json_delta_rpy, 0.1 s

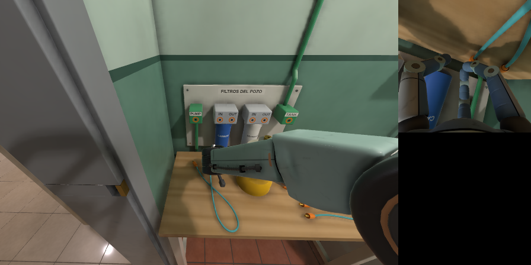R 560 162 47, 68 -7 -73, 14 99 4, 18, tips 0 -36 146, 5 2 144, -10 5 147. Base. Camera 111 213 523, 82 3 -57, 4 -100 0

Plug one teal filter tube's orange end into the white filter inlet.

{"arm": {"position": {"x": 0.4, "y": 6.1, "z": 6.3}, "rotation": {"roll": 0.0, "pitch": 0.0, "yaw": 1.3}, "grip": 0.12}}
